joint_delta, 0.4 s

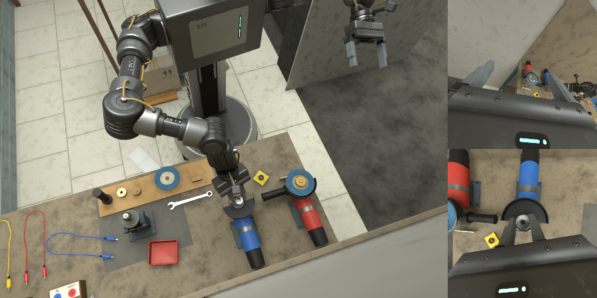R joints 106 22 -111 93 -60 -11 -31, 664 -153 936, 48 9 -87, 18 -98 0, 28. L joints 124 77 -82 143 -67 -17 -17, 492 339 1189, 89 -25 -37, -14 -94 31, 110. Torso joints 668. Base. Camera 877 -285 1873, -39 15 -91, 38 92 -1

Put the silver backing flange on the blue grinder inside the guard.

R496500499502502495501484 B500500500
